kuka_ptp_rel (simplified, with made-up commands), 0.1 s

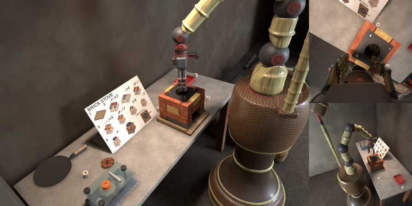R joints -4 -3 34 107 -1 42 -3, 472 26 298, -2 -2 -100, 14 -99 1, 78. Torso joints 256. Base. Camera 356 1072 949, 21 -78 -59, -98 -20 -9

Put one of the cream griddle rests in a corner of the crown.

PTP_REL {A1 0.51, A2 0.45, A3 -0.45, A4 -0.80, A5 -0.13, A6 0.76, A7 3.81}
GRIP(43.0)
